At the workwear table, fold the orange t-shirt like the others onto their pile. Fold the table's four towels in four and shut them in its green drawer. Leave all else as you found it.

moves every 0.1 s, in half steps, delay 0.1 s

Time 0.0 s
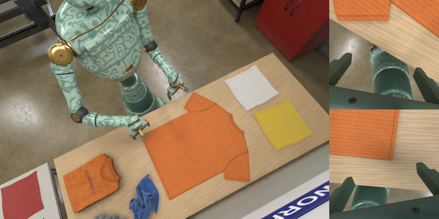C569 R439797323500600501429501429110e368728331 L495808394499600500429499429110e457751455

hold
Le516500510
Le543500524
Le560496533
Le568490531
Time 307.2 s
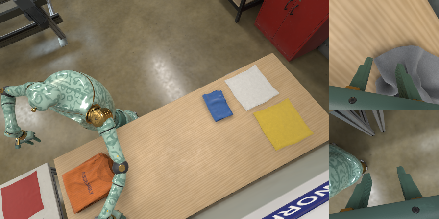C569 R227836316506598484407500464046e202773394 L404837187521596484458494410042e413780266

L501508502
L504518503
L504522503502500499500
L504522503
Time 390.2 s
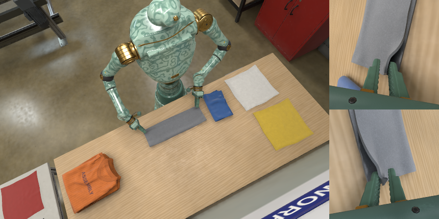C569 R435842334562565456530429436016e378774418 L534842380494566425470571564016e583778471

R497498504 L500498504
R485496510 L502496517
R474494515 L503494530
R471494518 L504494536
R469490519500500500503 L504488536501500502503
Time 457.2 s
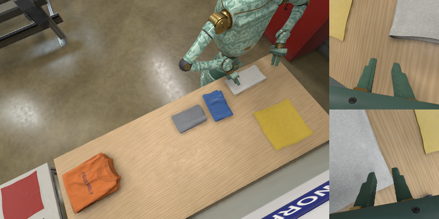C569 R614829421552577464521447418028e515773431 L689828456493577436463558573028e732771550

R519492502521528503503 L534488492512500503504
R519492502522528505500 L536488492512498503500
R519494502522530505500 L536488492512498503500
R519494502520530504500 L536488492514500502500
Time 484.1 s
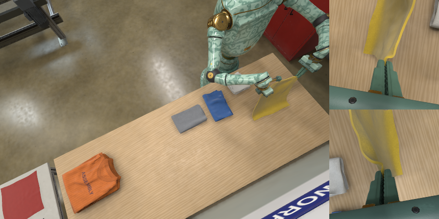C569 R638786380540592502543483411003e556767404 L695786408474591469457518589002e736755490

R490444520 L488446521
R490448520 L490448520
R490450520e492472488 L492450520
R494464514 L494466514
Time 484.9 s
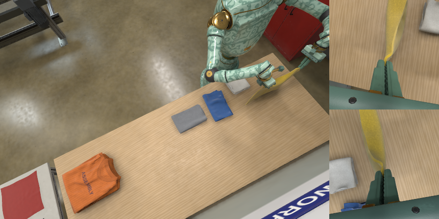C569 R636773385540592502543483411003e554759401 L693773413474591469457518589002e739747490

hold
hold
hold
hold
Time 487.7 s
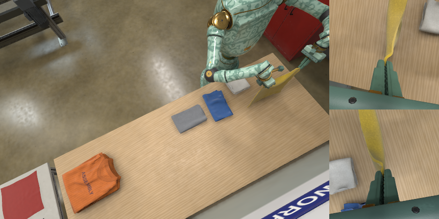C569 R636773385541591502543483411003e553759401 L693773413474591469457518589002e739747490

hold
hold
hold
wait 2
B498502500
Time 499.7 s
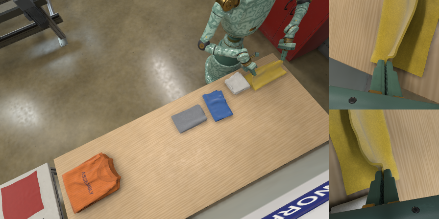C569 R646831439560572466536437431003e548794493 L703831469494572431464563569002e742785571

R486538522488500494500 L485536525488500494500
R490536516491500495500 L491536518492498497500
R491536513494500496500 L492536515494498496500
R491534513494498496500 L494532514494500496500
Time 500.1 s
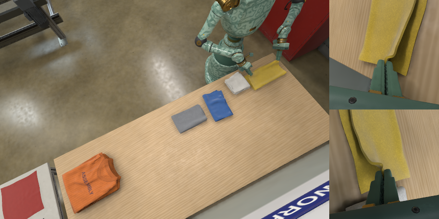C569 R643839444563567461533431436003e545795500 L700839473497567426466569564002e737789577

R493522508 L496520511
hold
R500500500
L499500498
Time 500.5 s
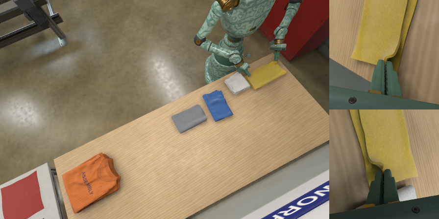C569 R642843445564565460533429437003e544795501 L700843475497566425467571563002e736790578

hold
hold
R496500506 L497500508
R494500512 L495500513
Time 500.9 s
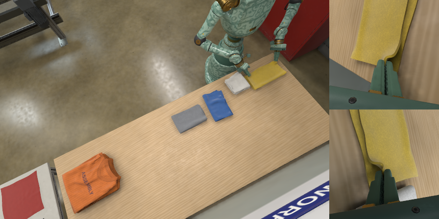C569 R642843445564566460533429437003e544795502 L700843475497566425467571563002e735790579

R496500511 L496500511
hold
R500500500
Re504504509
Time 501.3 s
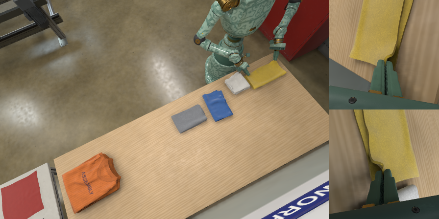C569 R642843447564566460533429437003e544795503 L699843477497566425467571563002e735790580

hold
hold
hold
hold
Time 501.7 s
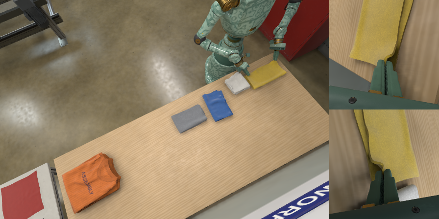C569 R641843447564566460533429437003e544795504 L699843477497566425467571563002e735790580

R500498500500500500510 L500498500500500500510
R500496500500500500508 L498496501500500500509
hold
R500498500500500500505 L500498500500500500505
R499496503 L500498500
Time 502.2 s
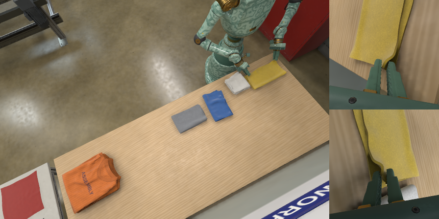C569 R641843447564566460533429437011e544795504 L699843477497566425467570563011e735790580

L501496502
R494492510 L501490515
R487486520 L502486528
R483484524 L503484534
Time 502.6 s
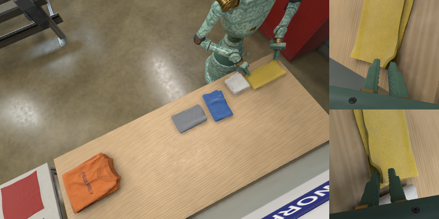C569 R641841448564566460533430437016e542794505 L699841479497566425467570563016e736788582

R482482522500500500504 L503480534500500500504
R484470517504500503500 L504470527504500503500
R484456512507500505505 L506458522507500505505
R484450508509500505500 L504452518509500505500
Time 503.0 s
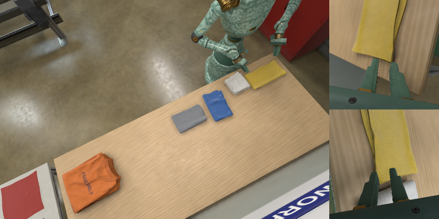C569 R637836453563567461534431436025e537792506 L700835486496567426466569564025e741784587

R486454507509500505500 L502454517509500505500
R491472504506500504500 L501472511506500504500
L502490504503500501500
hold
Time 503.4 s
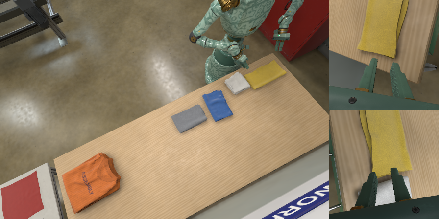C569 R634828454561571465536436432025e535789503 L701828489494571430464564568025e744780587

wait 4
R499500498
hold
hold
hold
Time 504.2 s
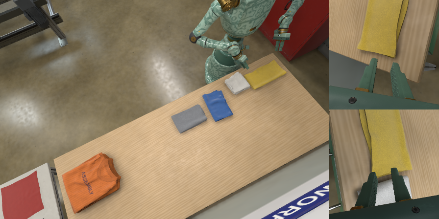C569 R634828453561571465536436432025e535789503 L701828488495571430464564568025e744780587

B500501504
B500502516
B500503533
B500504548
B500505559
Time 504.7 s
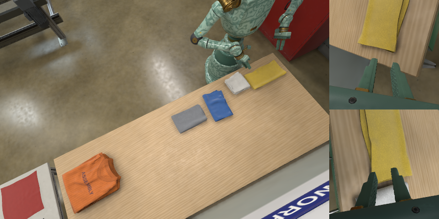C569 R642828454563571469541436435025e541789495 L706828494500571430460564565025e742780597

B500506565
B500507566
B500506560
B500505550
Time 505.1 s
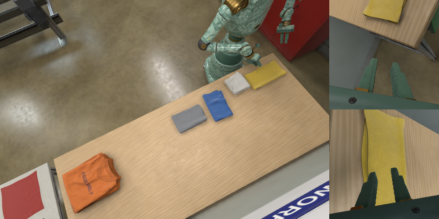C569 R663828460568571482552436444025e556789481 L718828511513571431448564556025e733780619

B500503535
B500501518
hold
hold
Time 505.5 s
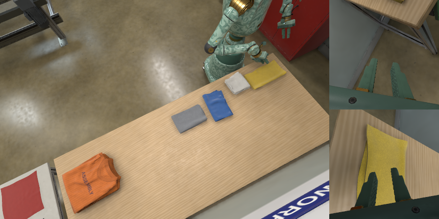C569 R672828463569571488557436449025e562789476 L722828519519571432443564551025e729780626

hold
hold
R506498499508512503500 L507498505
R513498496515526504503 L513496509500500500503
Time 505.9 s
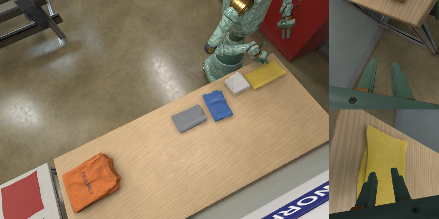C569 R672828463569571487556436448025e563790477 L722828519519571432443564552025e730780626

R516496497518530505500 L519494511
R516496497519530507500 L519494511
R516496497519530507500 L517494512
R516498497519530507503 L517494512500500500503
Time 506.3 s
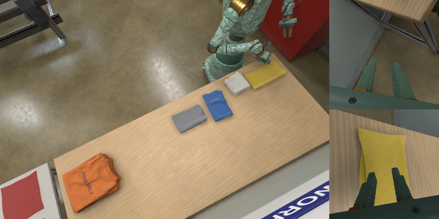C569 R675827462563576483545447428028e572797484 L726827521519571432443564552028e732776629

R516498497519530507500 L517496512
R516498497518530505500 L519496511
R514498498518530505500 L519494511
R514496498519530507504 L516494510500500500503
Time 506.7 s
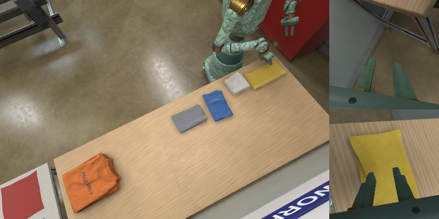C569 R679827462555581481529460413031e582802490 L730826524519571432443564552031e735772631

R514496498519530507500 L516494510
R514496498518530505500 L519496511
R514498498519530507500 L519496511
R515496499519530507503 L517496512500500500503
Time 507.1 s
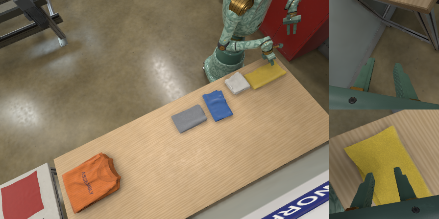C569 R682827461547586481509474404035e594805496 L734825526519571432443564551034e736768633

R515496499519530507500 L517494512
R517496498518530505500 L517494512
R515498499518530505500 L518494509
R515496499516528506500e547496510 L516496510
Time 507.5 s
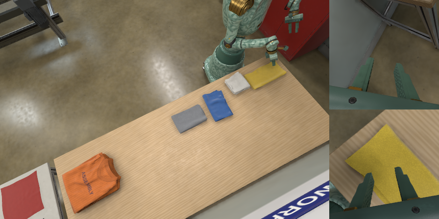C569 R686826461540590484488488401038e607805502 L738824529519571432443564551037e738763635

R508498498509516505500e510498466 L510498506
R504498498503506501503e473496426
Re457490405 L499498498
Re458480400
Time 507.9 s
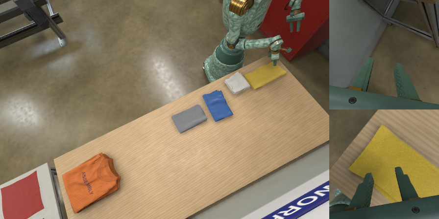C569 R687826460536592485477493403041e605804489 L740823530519571432443564551037e739762635

Re465472399
Re471464399
Re477456402
Re483450406
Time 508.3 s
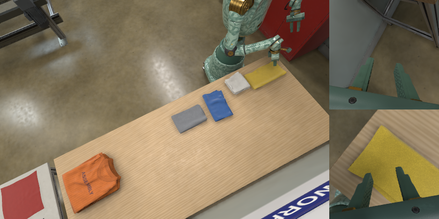C569 R687826460536592485477493403041e599797468 L740823529519571432443564551037e739762635

Re490444411
Re496440418
R500498500504502500500e504444434 L502498504500500500503
R506498499512514501500e515468466 L508498507
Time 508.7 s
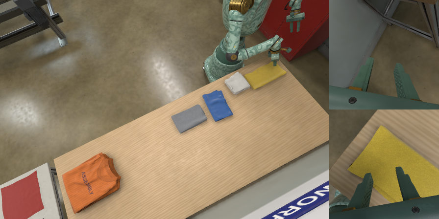C569 R687826460535592485477493403041e598785451 L740823529519571432443564551037e739762635

R513498500515524504500 L514496511
R519500502511528508500 L519496511
R523502502505528511500 L520496513
R523504502503530512500 L520496513
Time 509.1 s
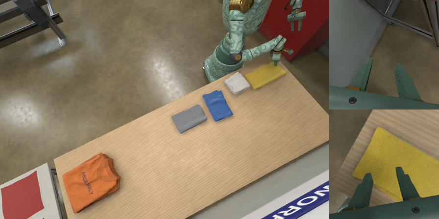C569 R691826460529595487460500408041e606785452 L743823532519571432443564551040e740758637

R523504502502530513500 L518496514
R523504502501530511500 L520496513
R523504502501530511500 L520496513
R523504502502530513500 L518496514
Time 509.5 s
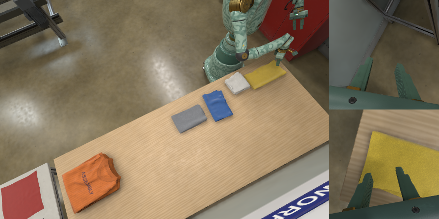C569 R696827461517597483440497420041e618786456 L747822534519571432443564551040e741753638

R523504502503530512500 L518496514
R521502503503530510500e550486507 L520496513
R521502503501530511500e549482505 L520496513
R523502502501530511500 L518496514
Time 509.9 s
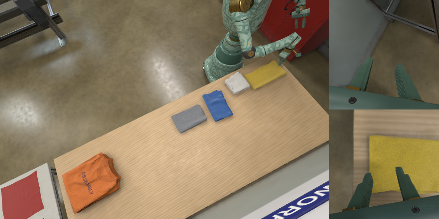C569 R701828461504598483424492435041e629783458 L751821537519571432443564551040e742749640

R524504504503530510500 L518496514
R522504505503530510500 L520496513
R520502504503526510500 L517496512
L508498507
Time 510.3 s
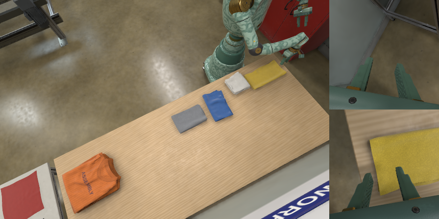C569 R706829462492598485412486454041e640780462 L756820540519571432443564551040e742745640

R503498501
L498498501
R498500501500500500500
hold
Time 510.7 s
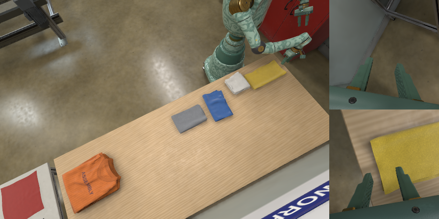C569 R707829462490598485411484457041e641780463 L756820541519571432443564551040e742744641

hold
R498514501503500501500
R494530501
R494538501505502502500
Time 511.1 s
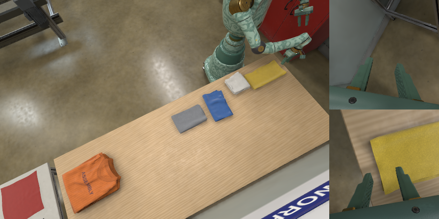C569 R707831462489598487411484457041e640780463 L756820541519571432443564551040e742744641

R494538501505502502500
R494536501505500502500
R492536502505500502500
R494534501
